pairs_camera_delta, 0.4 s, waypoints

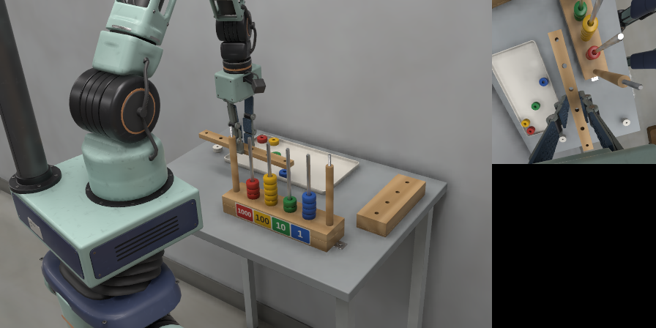R -5 -53 1431, 7 87 49, -66 41 -63, 25. Base. Camera 781, -7 -87 -49

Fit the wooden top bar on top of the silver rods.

position x=+65 y=-36 z=-133 rotation rx=-0.7 ry=-2.0 rz=-0.8 grip=-25 | base forward=+0 left=+0 turn_left=+0.0
